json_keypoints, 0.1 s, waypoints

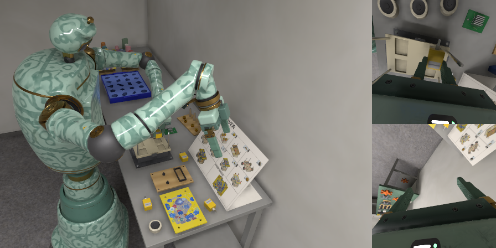R 550 -414 496, 37 -18 -91, 44 90 0, 110. L 393 105 115, -4 13 -99, 97 25 -1, 33. Base. Camera 326 -1008 1008, 15 79 -59, 99 -14 6
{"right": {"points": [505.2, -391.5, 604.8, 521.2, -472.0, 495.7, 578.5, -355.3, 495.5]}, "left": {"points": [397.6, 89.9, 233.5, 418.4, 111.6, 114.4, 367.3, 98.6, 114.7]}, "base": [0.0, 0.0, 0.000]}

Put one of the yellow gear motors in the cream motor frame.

{"right": {"points": [505.0, -391.6, 604.1, 521.5, -472.2, 495.1, 578.9, -355.5, 495.1]}, "left": {"points": [397.7, 90.6, 221.3, 412.9, 110.4, 102.2, 374.4, 100.5, 102.3]}, "base": [-0.3, -0.3, 0.000]}
